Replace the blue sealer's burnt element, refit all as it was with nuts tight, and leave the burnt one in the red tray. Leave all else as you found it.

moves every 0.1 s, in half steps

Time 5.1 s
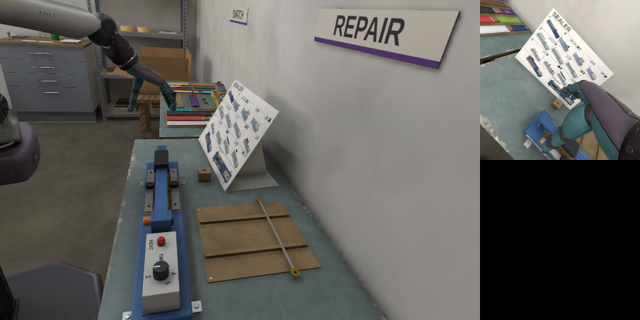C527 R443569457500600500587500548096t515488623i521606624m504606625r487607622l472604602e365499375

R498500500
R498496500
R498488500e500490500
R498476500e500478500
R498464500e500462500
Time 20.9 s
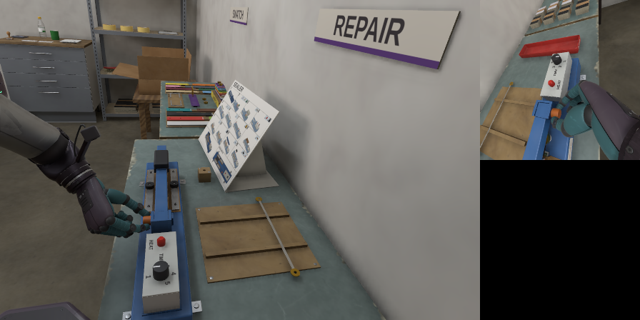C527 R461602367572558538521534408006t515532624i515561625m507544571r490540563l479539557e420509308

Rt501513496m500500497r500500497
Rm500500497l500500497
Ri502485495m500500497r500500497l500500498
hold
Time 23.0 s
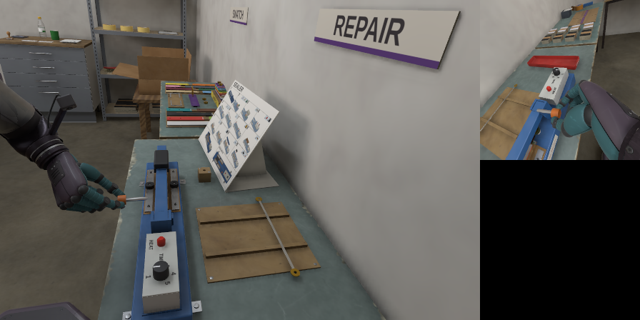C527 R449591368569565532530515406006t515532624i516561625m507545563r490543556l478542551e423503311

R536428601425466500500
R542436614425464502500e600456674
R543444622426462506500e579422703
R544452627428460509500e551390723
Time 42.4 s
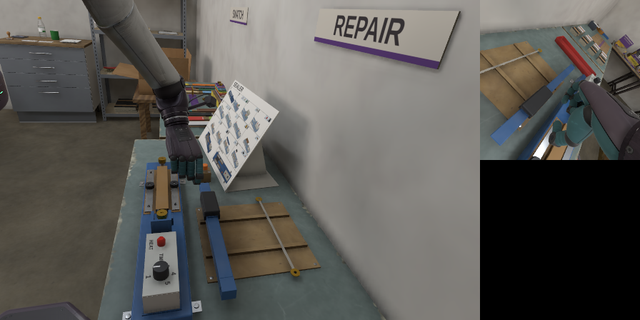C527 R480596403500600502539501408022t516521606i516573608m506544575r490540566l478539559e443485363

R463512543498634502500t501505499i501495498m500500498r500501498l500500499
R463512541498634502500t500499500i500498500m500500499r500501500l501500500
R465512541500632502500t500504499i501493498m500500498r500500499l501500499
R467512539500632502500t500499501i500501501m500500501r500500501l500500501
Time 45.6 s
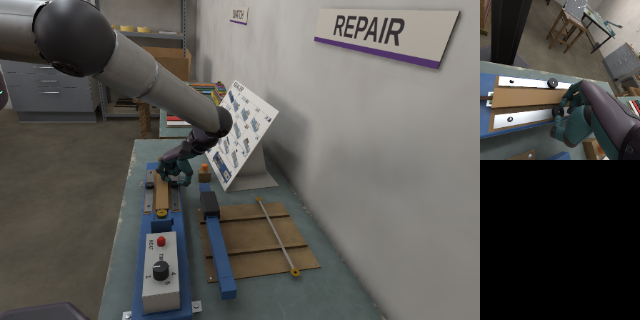C527 R467612420500600500407500537010t518529606i518564608m506544569r490540561l479540555e447514356

R498500498500472500500m500500497r500500497l500500498
R496500497500450500500i501493497m500500497l500500498
R496500497500432500500t500504498i501492497m500500497r499501498
R496500497500414500500t500505498m500500497r499501498l500501499
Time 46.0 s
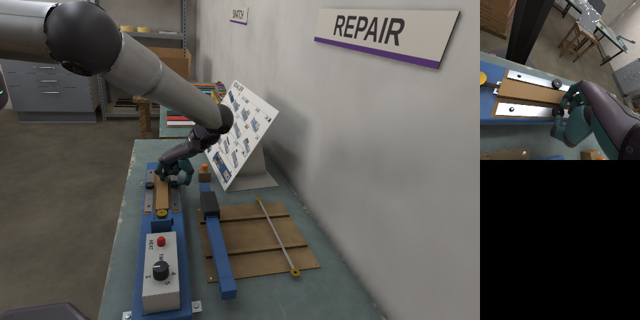C527 R467612420500600500401500515009t518530606i518564608m506544565r490540558l479540553e448514362

R496500497500398500500t500506497i502491496m500501498l500501499
R496500497500386500500t500507497i502490495m500501498r500501498
R497500495500380500500l500501499
R497500495500378500500r500501499
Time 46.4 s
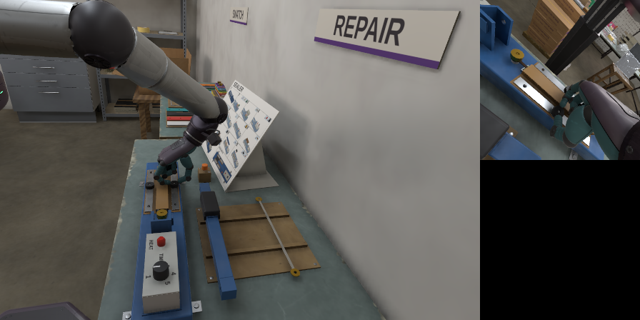C527 R467612420500600501410500456009t518530606i518564608m506545563r490542556l478541551e448513374

R499500496500378500500r500502499
R499500496500378500500
R499500496500378500500
R501500494500378500500
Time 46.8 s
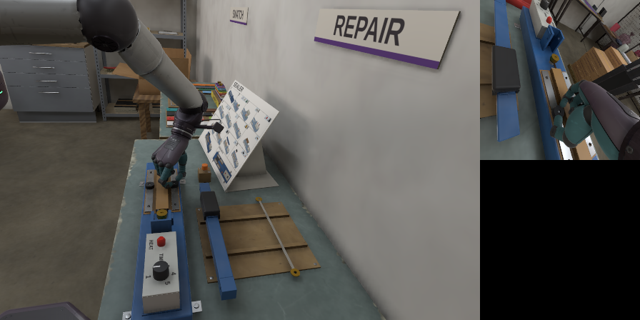C527 R466612419500600501460501408009t518530606i518564608m506545563r490543556l478542551e448507382

R501500494498378498500
R501500496500398500500
R500500498500436500500
R500500498
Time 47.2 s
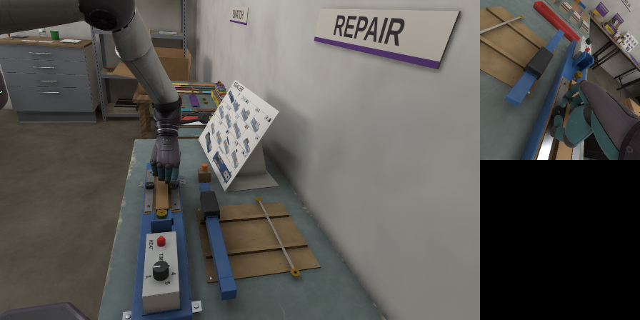C527 R466612419500600500520500402009t518530606i518564608m506545563r490543556l478542551e447500383

hold
hold
Rt500506498i502492497
Rt500502499i501497499
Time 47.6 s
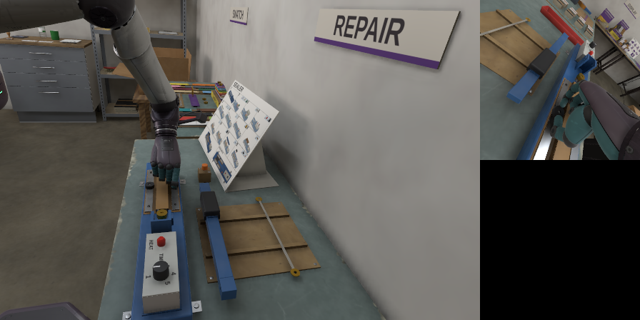C527 R466612419500600500523500403009t518530606i518564608m506545563r490543556l478542551e447499383

Rt500499500i500501500
Rt500496501i499503500
Rt500495500i499505500
Rm500500501
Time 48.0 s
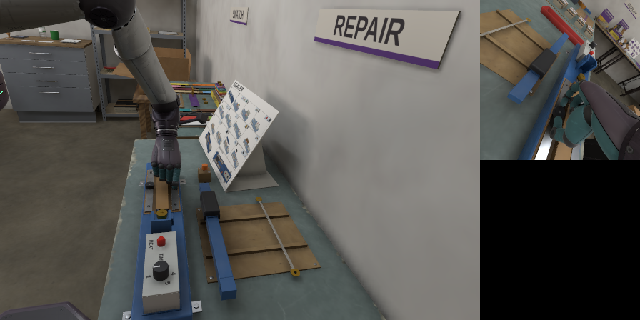C527 R467613419500600500523500403014t517527607i517566608m506545563r490543556l478542551e447499383

Rm500499505r500499502l501498503
Rm500498507r500498506l501498505
R496498499m500498508r500498504l500499504
R489498506m500500506r500498506l500499502
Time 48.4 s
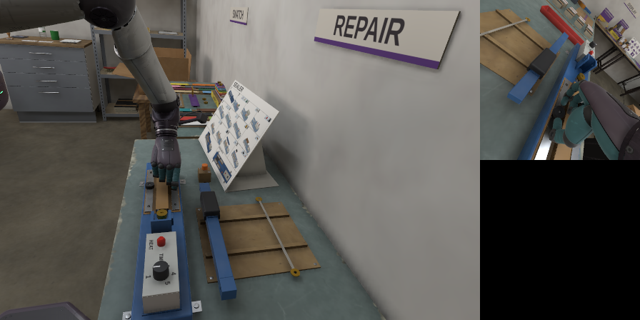C527 R467613419500600500523500403016t517525606i517569608m506543569r490541560l479540555e447499383

R484498514m500501504r500499505l500500502
R497498518m500501503
R518500517
R531500519i500498499r500500501l500500502
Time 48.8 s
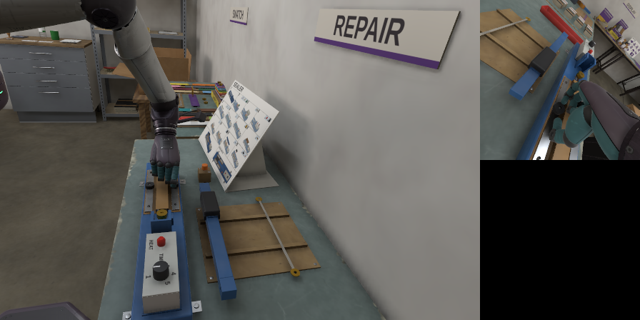C527 R466612421500600500522500403018t517525606i517572609m506544574r490540565l478540557e446500385

R534500516
R529500486i501495498
R520500453l501500501
R503500446i500499500
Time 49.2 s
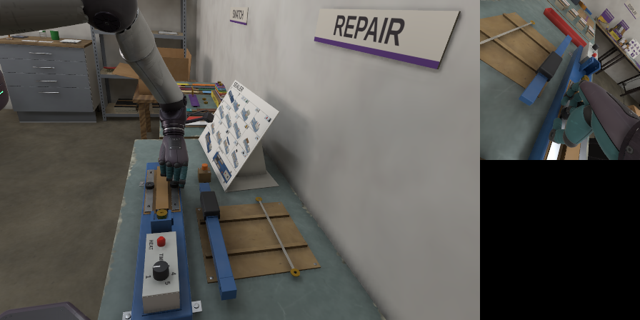C527 R471613422500600500523500403016t517525606i517568607m506544574r490540566l478539559e447501384

R483498467i500501500
R463498488
R457498493i500501500
R452502484t497500500
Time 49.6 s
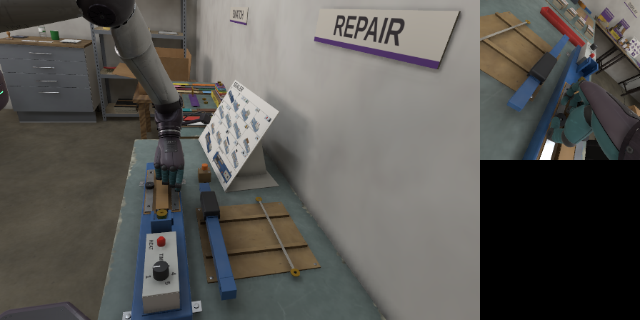C527 R469612417500600501522501403018t523524606i517569607m506544574r490540566l479539559e447498381

R455502481t493501500
R463502506t492503499
R476500539t495503499
R496500548t499501499
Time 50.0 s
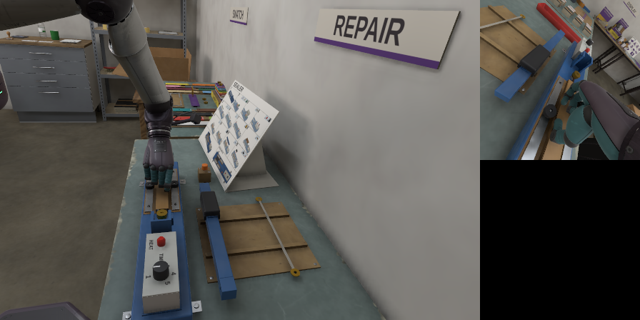C527 R462612417500600501522501403017t515525606i517569607m506544574r490540566l479539559e446498383

R516500529t502500500
R533500507
R542498505
R544498513
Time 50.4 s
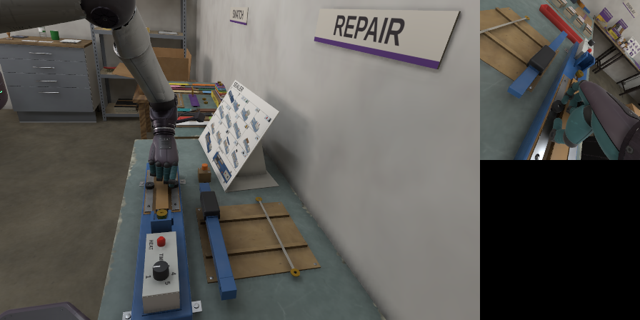C527 R466612421500600500522500402018t517525606i517572608m506544574r490540566l479539559e446500385

R538500516i500496500
R529500486i501495500
R520500453i500497500
R503498446i500500499
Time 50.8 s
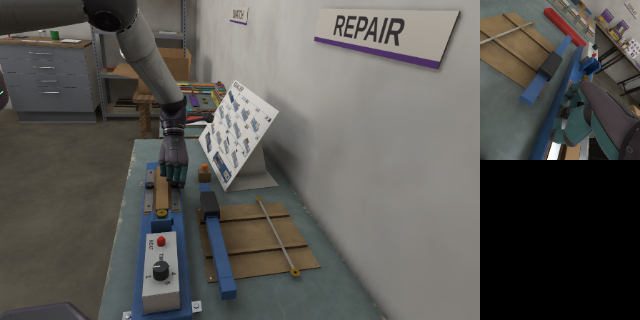C527 R471613420500600500522500403016t517525607i517568608m506544574r490540566l479539559e447500385

R481498467i500501500e502494474
R463498488
R455498493
R454500484
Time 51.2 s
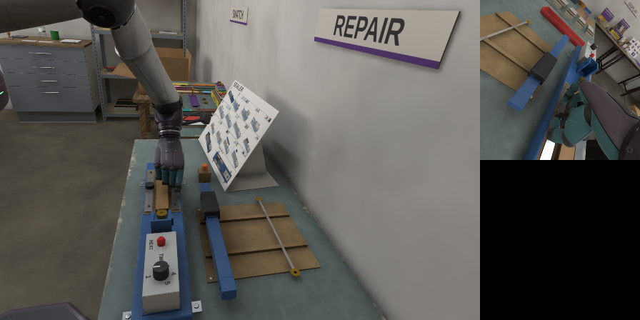C527 R469612417500600501522501403018t523523607i517569608m506544574r490540566l479539559e447499381

R455502481t493502499
R463502506t492503499
R476502539t495503498
R494500548t499501499
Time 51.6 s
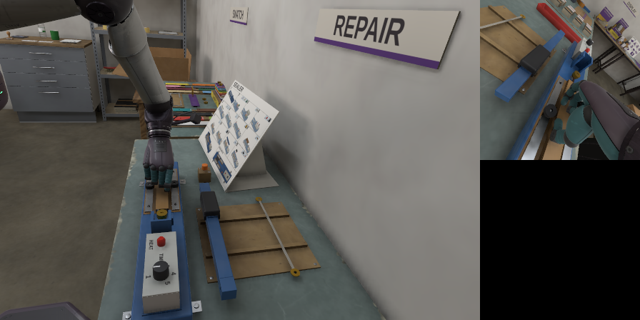C527 R462612417500600501522501403016t515525606i517569608m506544574r490540566l479539559e446498382

R516500529t502500500
R533498507
R542498505
R544498513
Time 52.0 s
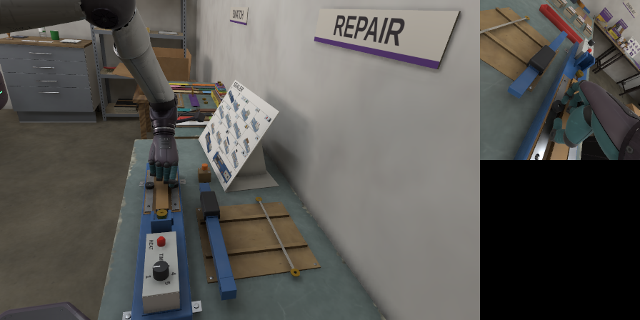C527 R466612421500600500522500402018t517525606i516572609m506544574r490540566l479539559e446500385

R538500516i501496499
R529500486
R520498453
R503498446
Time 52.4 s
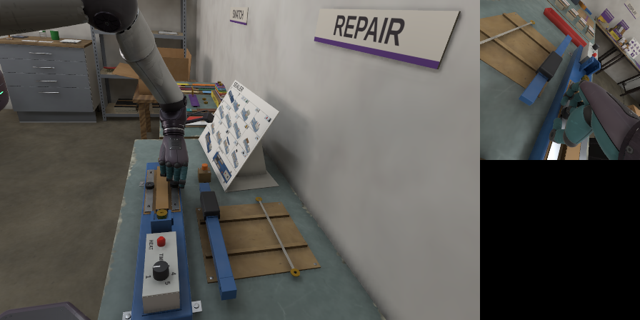C527 R471613420500600500522500403016t517525606i517568608m506544574r490540566l479539559e447501385

R483498467i500501500
R463498488
R455498493
R452500484
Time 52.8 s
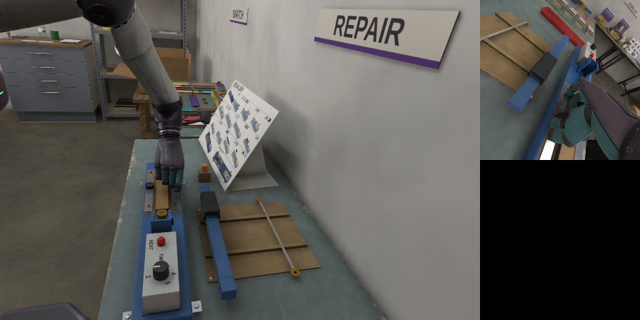C527 R468612417500600501522501403018t522523607i517569608m506544574r490540566l479539559e447498382

R455502481t494502499
R465502506t494503498
R477500539t496503498
R496500548t499501500
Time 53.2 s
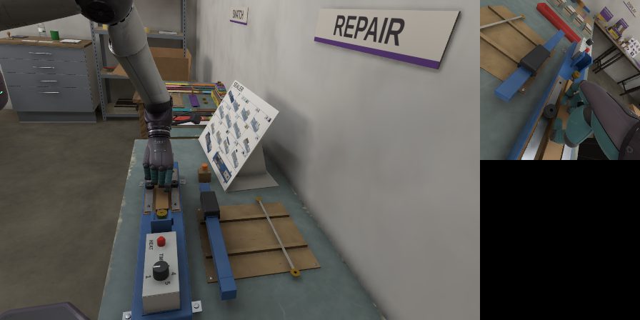C527 R462612417500600500522501403016t516525606i517569608m506544574r490540566l479539559e446498383

R516498529t501500500
R531500507
R542498505i500499500
R544498513
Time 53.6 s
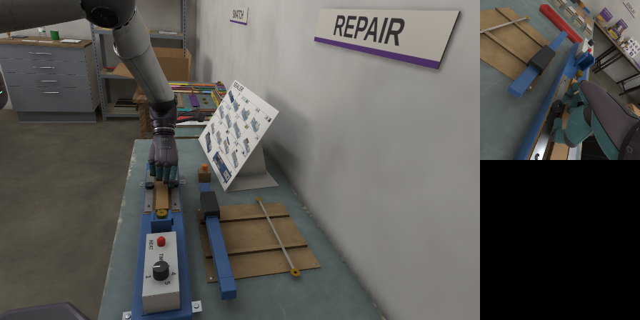C527 R465612421500600500522500402018t516525606i516572608m506544574r490540566l479539559e446500386

R538500516i501496499
R529500486i501495499e503506482
R520498453
R503498446i499500500
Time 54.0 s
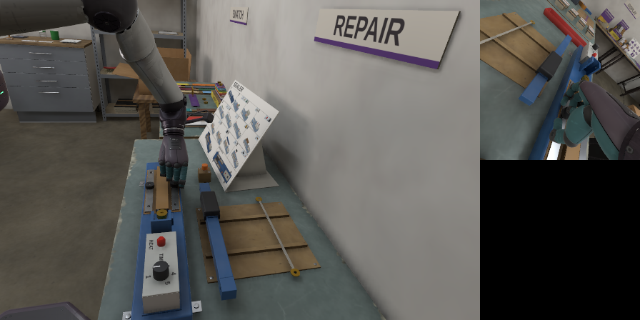C527 R471613420500600500522500403016t517525606i517568608m506544574r490540566l479539559e447501384

R483498467
R465498488i500501500
R455498493
R452500484t497500500
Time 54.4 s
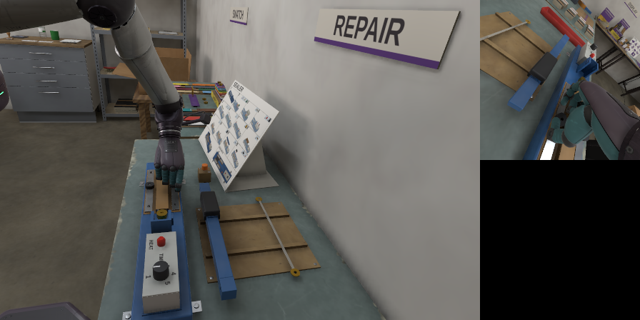C527 R469612417500600501522501403018t522524607i517569608m506544574r490540566l479539559e447499381

R453502480t494501500
R465502506t493503499
R477500539
R496500548t500501499
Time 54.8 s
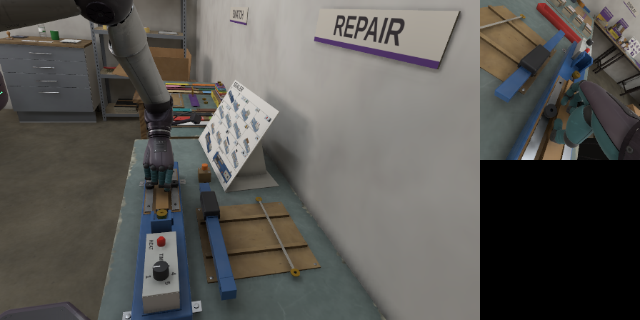C527 R462612417500600501522501403016t515525607i517569608m506544574r490540566l479539559e446498382

R516498529
R531498509
R538498502
R528500492
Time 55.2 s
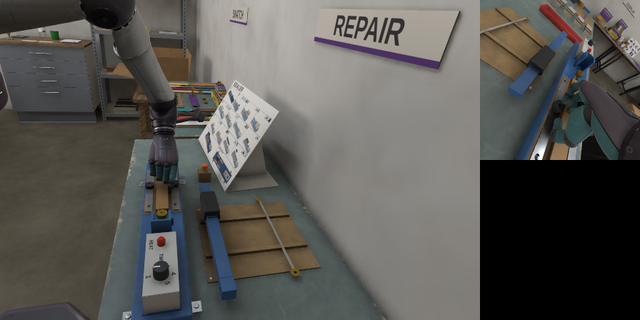C527 R465612421500600500522500402018t516525606i516572608m506544574r490540566l479539559e446500385

R509500483
R495498481i501496499
Ri500497499
Ri500499500
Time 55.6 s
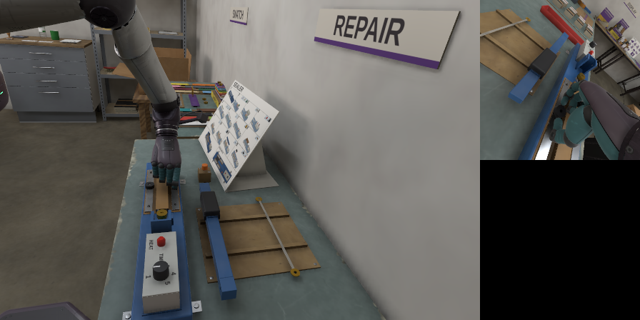C527 R467612419500600500522500403016t516525606i517568607m506544574r490540566l479539559e446499384

Ri500501500
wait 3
R498500498
R499500496
hold
hold
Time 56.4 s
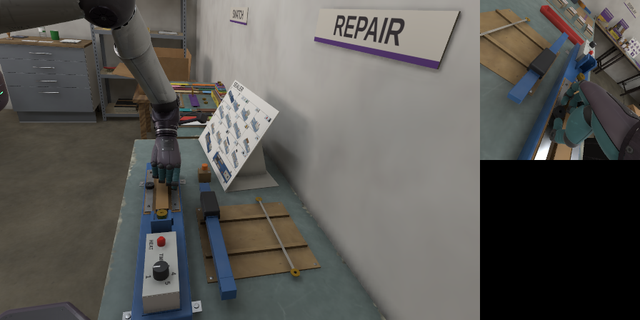C527 R467613419500600500522500403016t516525606i517569607m506544574r490540566l479539559e447499383

hold
R489498506
R484496514
R495496517
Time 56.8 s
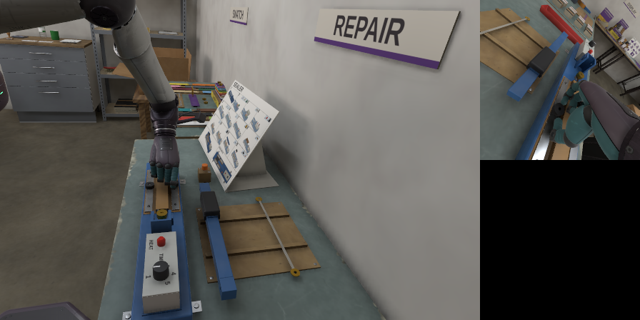C527 R465612420500600500523500403017t516525606i517570607m506544574r490540566l479539559e446499384

R518498515
R532500517
R534500516i500497500
R529500486
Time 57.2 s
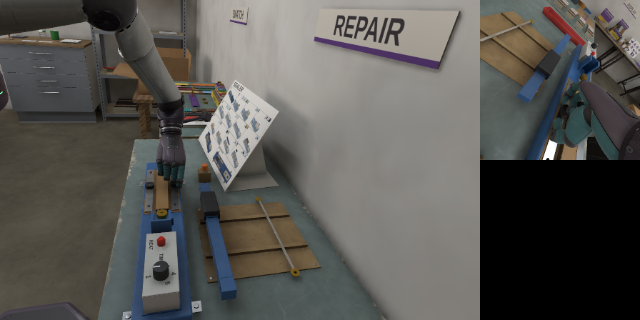C527 R470612423500600500522500403017t516525606i517570608m506544574r490540566l479539559e446501386

R522498453
R502498448
R483498467
R463498488
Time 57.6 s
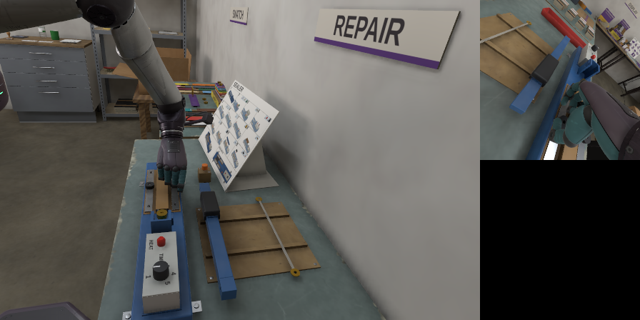C527 R471612416500600501522501403017t519524606i517569608m506544574r490540566l479539559e447499382

R455500491e501498496
R452502484t497501501e501500492
R453504480
R461502504t492504499i500501500
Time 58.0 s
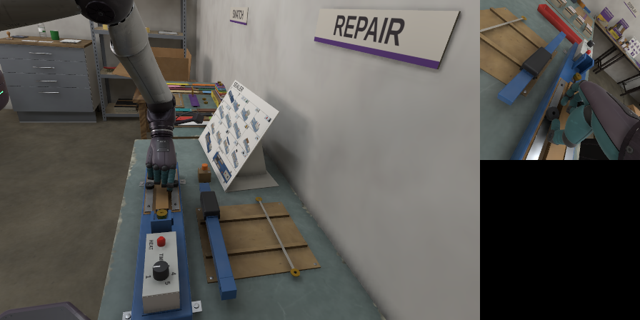C527 R463612415500600500523500403018t518523608i517569608m506544574r490540566l479539559e447498381

R476502539t495504498
R494500548t499501499
R515500531t501500500
R533498507t502499500
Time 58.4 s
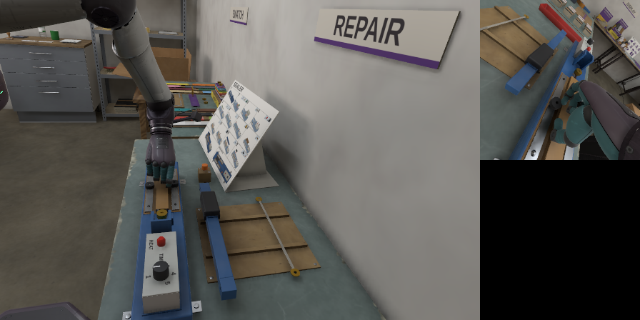C527 R463612421500600500522500403017t516525606i517570608m506544574r490540566l479539559e446499385

R542498503
R545498511i501498499
R538500514i501496499
R529498486
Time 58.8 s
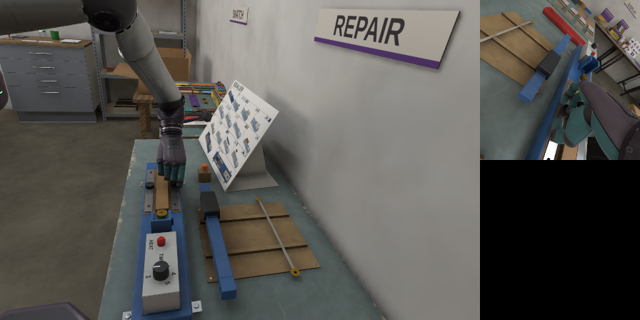C527 R470612423500600500522500403017t517525606i517569608m506544574r490540566l479539559e446501386

R520498453
R502498448i499500500
R481498467
R463498488i500501500
